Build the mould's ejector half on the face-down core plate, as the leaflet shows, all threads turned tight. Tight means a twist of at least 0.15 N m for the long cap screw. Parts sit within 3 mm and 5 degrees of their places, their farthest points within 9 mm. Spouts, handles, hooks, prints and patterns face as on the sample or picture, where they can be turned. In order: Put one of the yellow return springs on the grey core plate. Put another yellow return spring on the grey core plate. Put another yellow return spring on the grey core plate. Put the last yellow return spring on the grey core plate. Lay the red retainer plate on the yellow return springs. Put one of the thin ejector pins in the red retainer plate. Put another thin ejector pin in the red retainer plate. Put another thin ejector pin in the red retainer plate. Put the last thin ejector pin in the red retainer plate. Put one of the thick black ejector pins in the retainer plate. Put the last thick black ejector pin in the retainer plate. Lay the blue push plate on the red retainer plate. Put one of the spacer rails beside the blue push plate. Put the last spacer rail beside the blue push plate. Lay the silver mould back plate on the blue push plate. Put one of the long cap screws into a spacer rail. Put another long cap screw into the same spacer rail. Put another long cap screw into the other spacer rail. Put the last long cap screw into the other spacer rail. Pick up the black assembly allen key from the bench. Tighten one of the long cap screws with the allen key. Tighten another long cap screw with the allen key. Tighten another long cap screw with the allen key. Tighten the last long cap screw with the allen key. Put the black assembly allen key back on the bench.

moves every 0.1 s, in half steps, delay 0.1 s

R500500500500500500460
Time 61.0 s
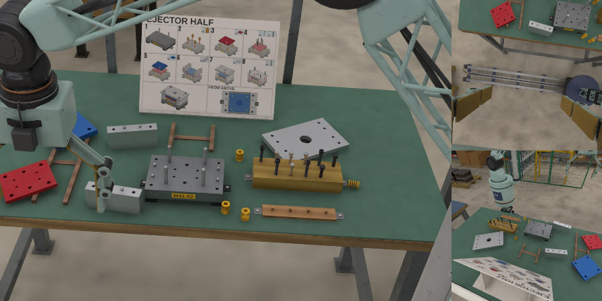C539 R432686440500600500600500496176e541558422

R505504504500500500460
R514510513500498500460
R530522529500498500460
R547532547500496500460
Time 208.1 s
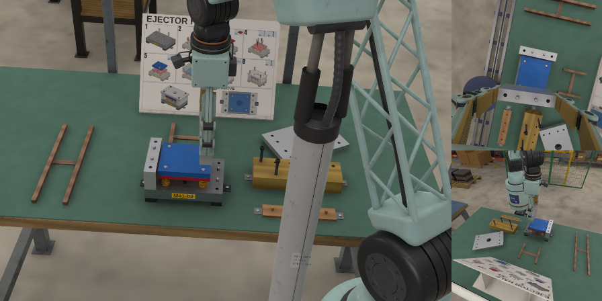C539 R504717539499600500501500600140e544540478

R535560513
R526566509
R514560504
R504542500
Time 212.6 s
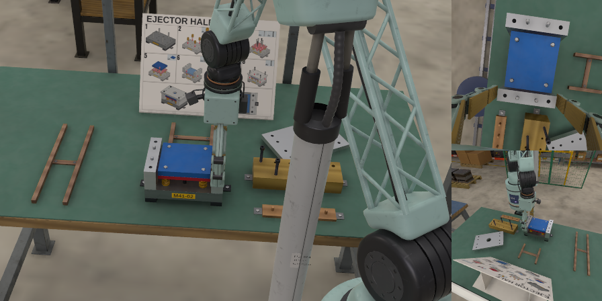C539 R510743541500600500504500600156e537553495

hold
R500498500
R500496500
R500490500
R500482500
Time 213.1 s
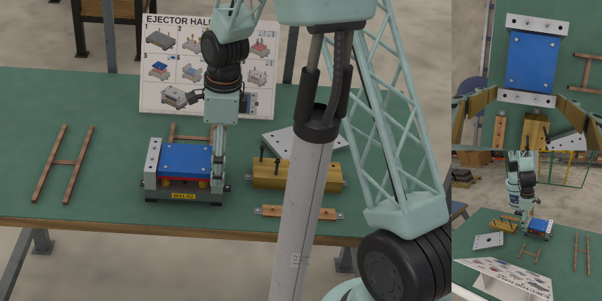C539 R510742541500600500504500600156e537552495

R500464500
R502452503
R511454507500496500500
R523468519500492500500
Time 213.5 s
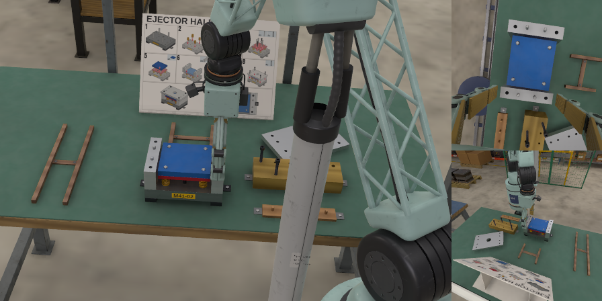C539 R511735541500600500503500600156e541547489

R545490534498490501500
R564504551498486501500
R582514564501484502500
R589514567503482501500
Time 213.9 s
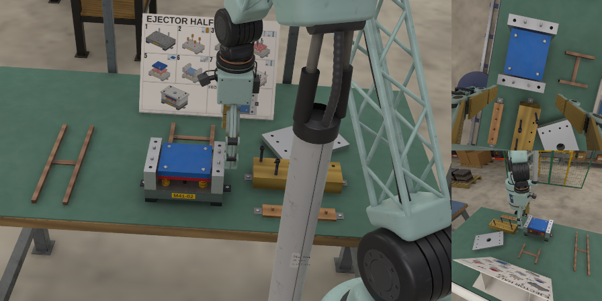C539 R521733549499600499494501600156e549548495

R590514569503482501500
R591512571502482499500
R592514570503482498500
R591514571503482498500
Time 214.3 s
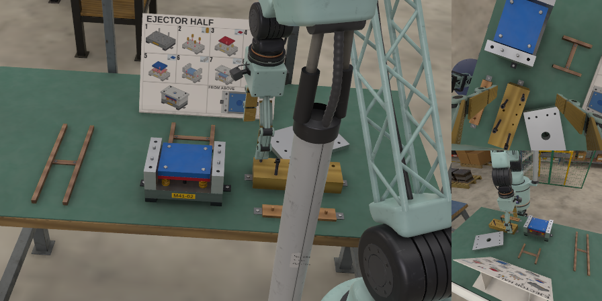C539 R539735563497600499481500598156e561552504

R591514571504482500500
R592512572504482500500
R592514570506482499500
R588516570505482497500
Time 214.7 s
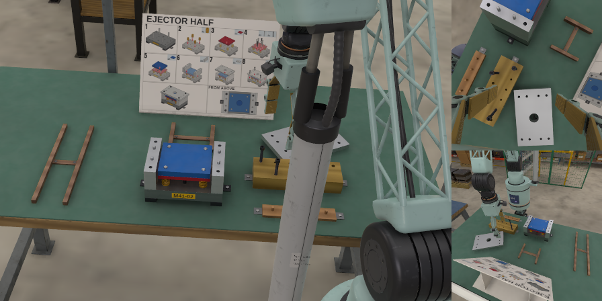C539 R558738578495600500468499595156e573557513

R582520564505482497500
R571526556505484497500
R549538539505488497500
R529546523505490497500
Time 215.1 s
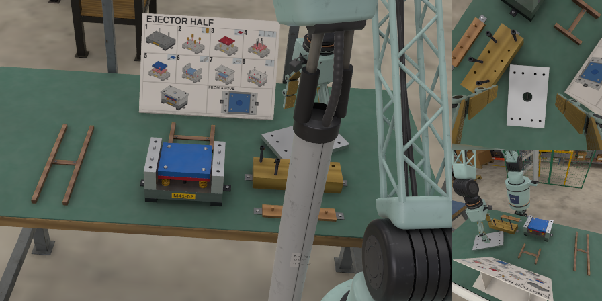C539 R573742590495600501457497590156e582563521

R510540510
R502524503503496498500
hold
R500504500
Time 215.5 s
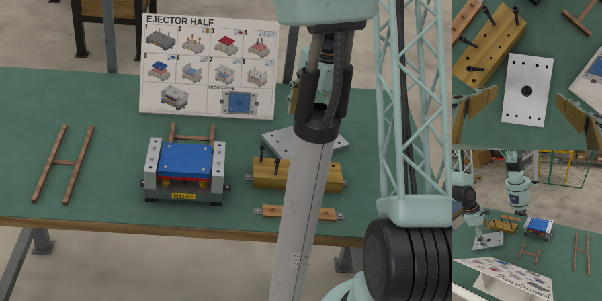C539 R576749592496600502453496588156e583567525

hold
hold
hold
R499502498
R499514498
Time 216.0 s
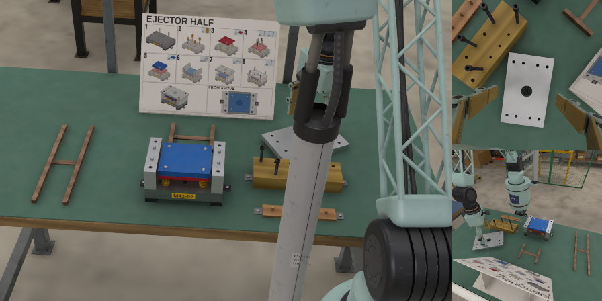C539 R576749592496600502453496588156e583567525

R498528501
R498544501
R498550501
R498542501
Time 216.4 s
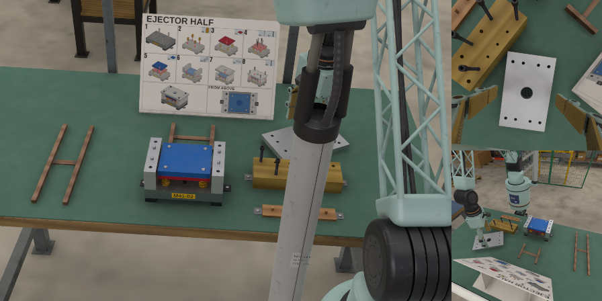C539 R576756592496600502453496588156e582572529

R498528501
R500512500
hold
hold
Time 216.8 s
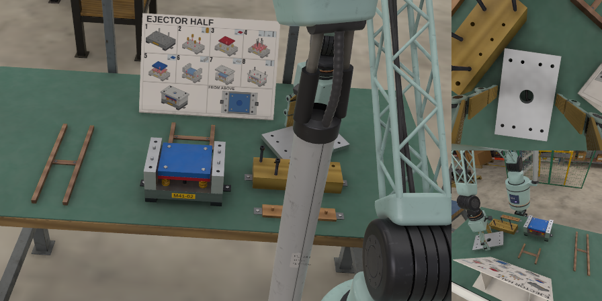C539 R575761592496600502453496588156e582574531

R500500500
R500500500500500500472
hold
hold
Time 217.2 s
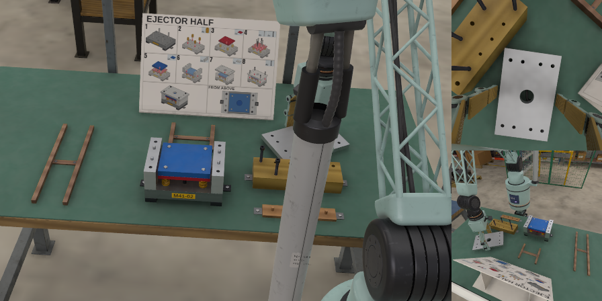C539 R575761592496600502453496588148e582574531

hold
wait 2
R500498500
R500492500
R500482500
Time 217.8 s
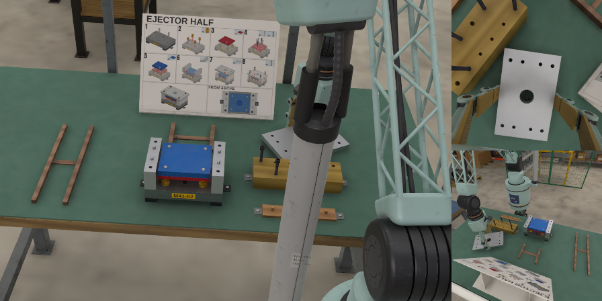C539 R575761592496600502453496588139e582574531

R500460500
R500434500500502500500
R498402501500506500500
R494388497500510500500
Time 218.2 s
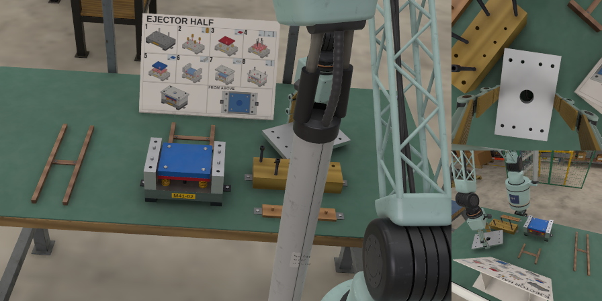C539 R575753592496600502454497589139e582567525

R481384490499512498500
R466396480499514498500
R443416468497514499500
R425436457498514501500
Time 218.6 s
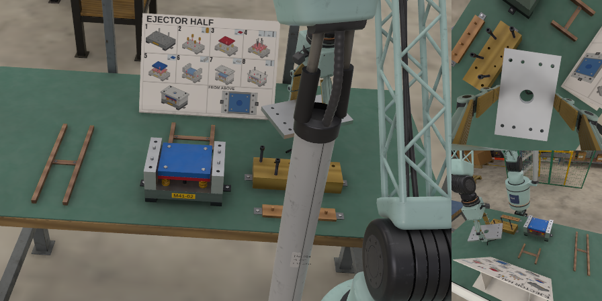C539 R571732589497600502463497593139e578555511

R411464449498512501500
R406482443497512499500
R404494444498512501500
R404498444497512502500
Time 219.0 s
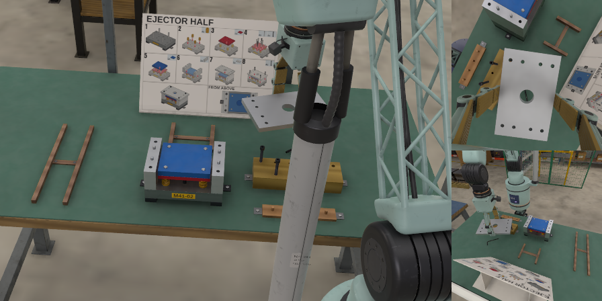C539 R552726579499600502472498596139e567550503

R406500443497512502500
R404500444497512502500
R404498444497514502500
R404496444497514502500
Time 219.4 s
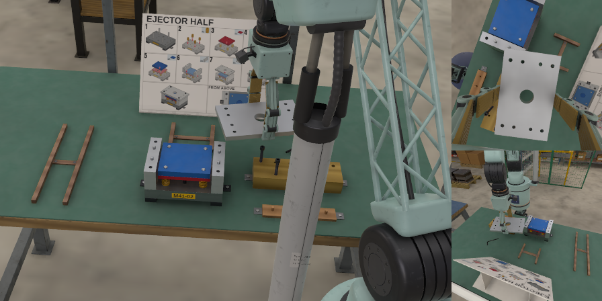C539 R533727567499600501481499598139e556549498

R404498444498512501500
R404498444499512503500
R404498444499512503500
R407498445497512502500
